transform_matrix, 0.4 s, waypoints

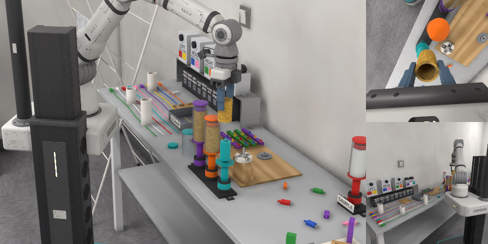R -189 -554 293, 0 0 -100, 92 -40 0, 43. Base. Camera -1940 -694 919, 92 14 -36, 15 -99 0
matrix: 0.401 0.916 0.005 -0.189 0.916 -0.401 0.000 -0.554 0.002 0.004 -1.000 0.293; gripper: 0.043
base: 0.000 0.000 0.000

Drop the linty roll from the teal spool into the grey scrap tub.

matrix: 0.299 0.954 0.009 -0.046 0.954 -0.300 0.003 -0.514 0.006 0.008 -1.000 0.319; gripper: 0.042
